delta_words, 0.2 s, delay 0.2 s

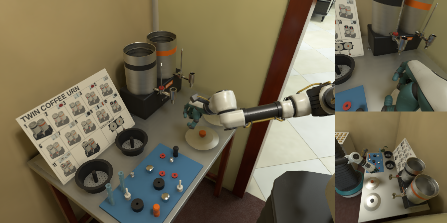R 80 692 764, -41 91 -9, -23 0 97, 21, tips 17 22 107, 17 72 107, 6 43 74, -10 40 66, -21 39 60. Base. Camera 833, 0 64 77, 100 -1 0

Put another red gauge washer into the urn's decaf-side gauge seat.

R left 32 down 43 near 115 ccw 20 open 1t499500500i500501501m500500500r500500500l500501500
